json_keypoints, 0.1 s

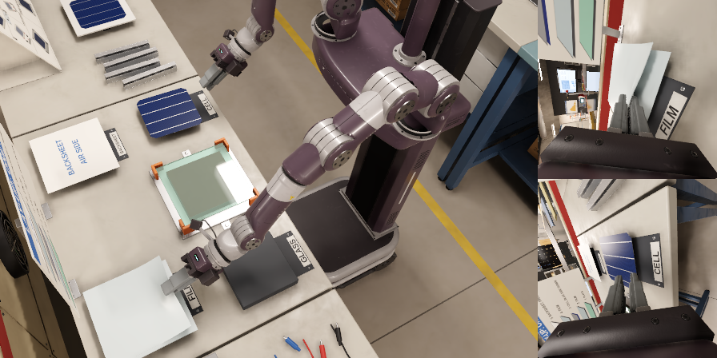R 422 -273 93, 74 -4 -67, -67 2 -74, 13. L 756 242 54, 89 0 -45, -45 0 -89, 8. Base. Camera 821 719 1189, -30 -47 -83, -88 48 5
{"right": {"points": [332.9, -268.3, 173.4, 432.9, -273.2, 105.2, 410.7, -272.4, 80.7]}, "left": {"points": [648.8, 241.8, 108.2, 749.8, 241.8, 41.8, 762.3, 241.7, 66.7]}, "base": [0.0, 0.0, 0.000]}

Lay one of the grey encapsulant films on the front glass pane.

{"right": {"points": [332.9, -268.1, 173.5, 432.9, -273.0, 105.2, 410.7, -272.2, 80.7]}, "left": {"points": [649.0, 241.4, 108.6, 751.8, 241.5, 45.8, 760.7, 241.4, 63.7]}, "base": [0.0, 0.2, 0.000]}
